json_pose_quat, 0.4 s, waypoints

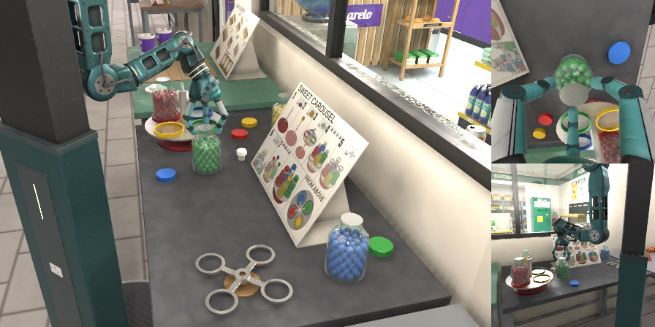R 315 -125 142, 0 0 -100, -14 99 0, 63, tips 0 -39 152, 35 20 152, -35 20 152. Base. Camera -659 -889 706, 74 47 -49, 54 -84 1
{"arm": {"position": [0.315, -0.125, 0.142], "rotation": [0.001, -0.069, 0.998, 0.002], "gripper": 0.063, "thumb": [0.000, -0.039, 0.152], "index": [0.035, 0.020, 0.152], "middle": [-0.035, 0.020, 0.152]}, "base": [0.000, 0.000, 0.000]}

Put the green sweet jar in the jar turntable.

{"arm": {"position": [0.314, -0.124, 0.135], "rotation": [0.002, -0.069, 0.998, 0.001], "gripper": 0.059, "thumb": [0.000, -0.039, 0.153], "index": [0.034, 0.020, 0.153], "middle": [-0.034, 0.020, 0.153]}}
